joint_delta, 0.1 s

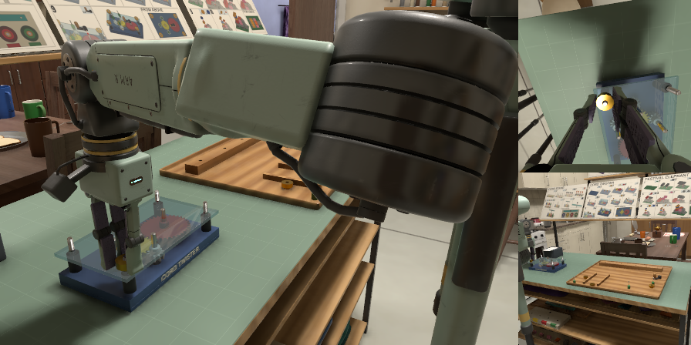R joints -107 110 78 127 67 87 -104, 510 228 79, 0 0 -100, 99 -14 0, 25. Torso joints 600. Base. Camera 127 559 384, 44 -82 -36, -88 -47 0

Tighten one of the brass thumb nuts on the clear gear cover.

R507469485499515530654489 T499 B500500500
